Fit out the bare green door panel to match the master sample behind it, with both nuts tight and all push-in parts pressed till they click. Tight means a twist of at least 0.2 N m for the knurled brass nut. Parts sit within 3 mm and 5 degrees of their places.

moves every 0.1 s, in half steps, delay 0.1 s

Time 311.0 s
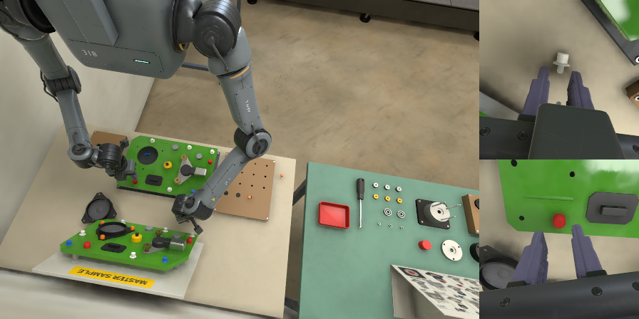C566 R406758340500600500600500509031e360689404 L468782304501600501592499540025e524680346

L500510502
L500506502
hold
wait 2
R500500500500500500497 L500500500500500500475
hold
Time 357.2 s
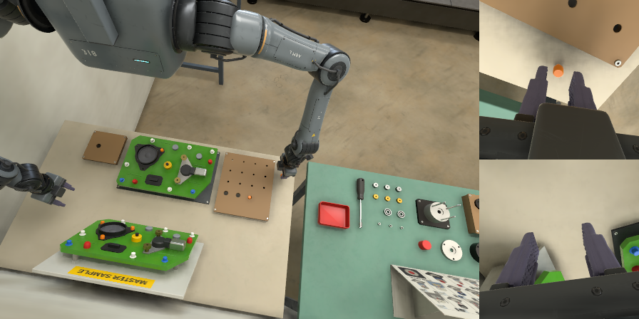C566 R353748316500600500530500595054e307638358 L569777354500600500490500600029e575639386

L500500500
hold
L498506500
L498512498
L498518498
L500520500
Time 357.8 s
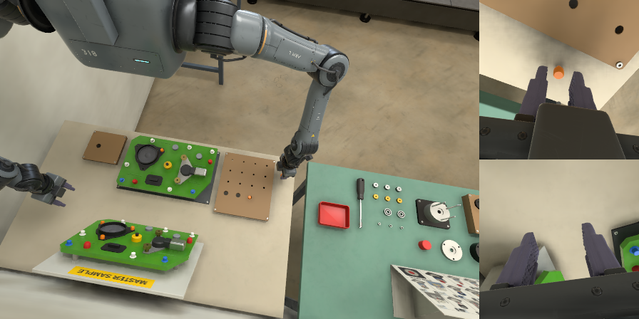C566 R353748316500600500530500595054e307638358 L569779354500600500490500600029e574641386

L500516502
L500510500
L500506500
hold
L500500502
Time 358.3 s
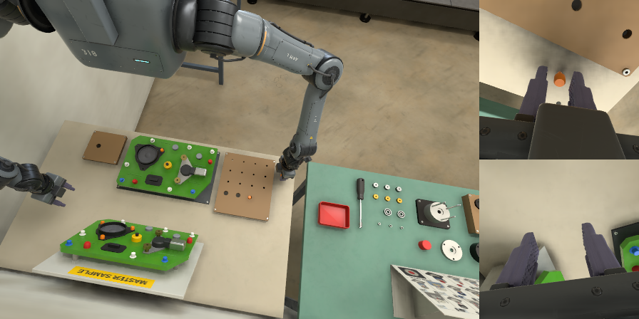C566 R354748316500600500530500595054e307638358 L569782354500600500490500600029e573644386

hold
L500500498500500500471
L500500500
hold
hold
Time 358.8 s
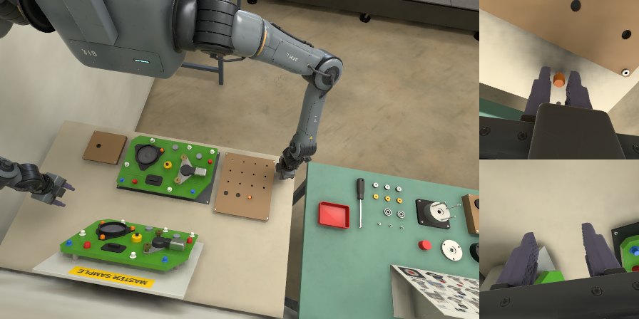C566 R354748316500600500530500595054e307638358 L569782354500600500490500600013e573644386

hold
hold
L500496500
L500472500
L502446500
L504424499
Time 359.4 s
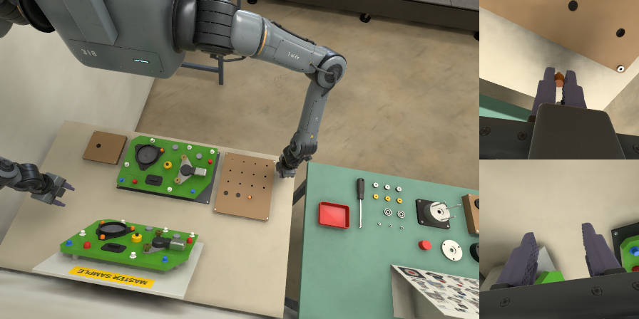C566 R353748316500600500530500595054e307638358 L569776354500600500490500600012e576637385

L502414498e536396444
L500422498e527394410
L497432497e510402375
L494442499
L498450498e485438397
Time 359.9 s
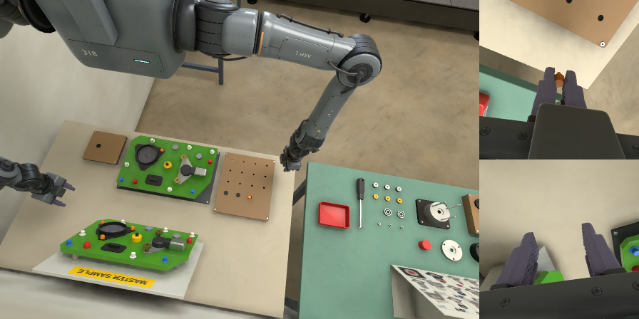C566 R353748316500600500530500595054e307638358 L569755353500600500490500600012e580610358

L500464502e488462442
L502482500
hold
hold
hold
hold
